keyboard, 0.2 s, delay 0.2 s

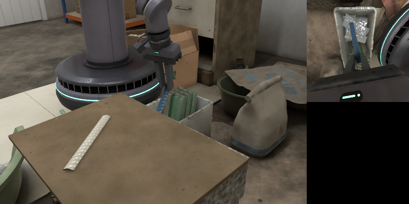R 28 386 851, 12 98 17, -83 0 55, 19. Camera 653, -2 47 88, 100 4 0

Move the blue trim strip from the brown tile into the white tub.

> z17
